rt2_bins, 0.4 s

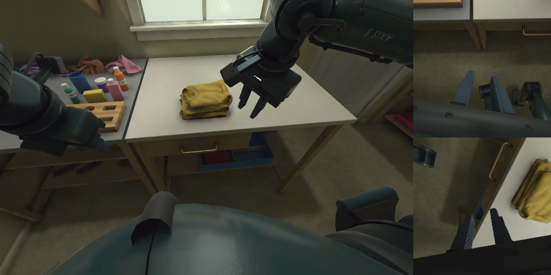R 377 -190 990, 26 -1 -97, 84 50 22, 28. L 362 161 969, 34 0 -94, -33 -94 -12, 28. Base. Head -14 48. Camera 105 -19 1228, 64 -16 -75, -24 -97 0

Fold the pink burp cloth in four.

0 128 128 128 128 128 128 191 128 128 128 128 128 128 191 170 180 140 128 128
